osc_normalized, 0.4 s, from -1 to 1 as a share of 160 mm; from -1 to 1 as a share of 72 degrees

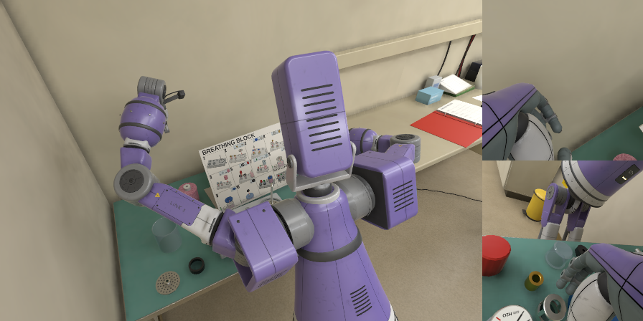R 353 -353 42, 0 0 -100, -71 71 0, 49, tips 15 15 124, 24 78 126, 6 79 125, -10 41 66. L 599 263 423, 0 0 -100, -100 0 0, 12, tips 17 -28 106, 17 -66 108, 6 -43 74, -10 -41 66. Base. Camera -296 345 910, 73 -30 -61, -43 -90 -7

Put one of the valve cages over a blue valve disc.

[0.000, 0.001, -0.097, -0.004, -0.001, 0.000, -0.02, 0.000, 0.000, 0.000, 0.000, 0.000, 0.000, 0.000, 0.000, 0.000, 0.000, 0.000, 0.000, 0.000, 0.000, 0.000, 0.000, 0.000, 0.000, 0.74, 0.000, 0.000, 0.000, 0.000, 0.000, 0.000, 0.000, 0.000, 0.000, 0.000, 0.000, 0.000, 0.000, 0.000, 0.000]
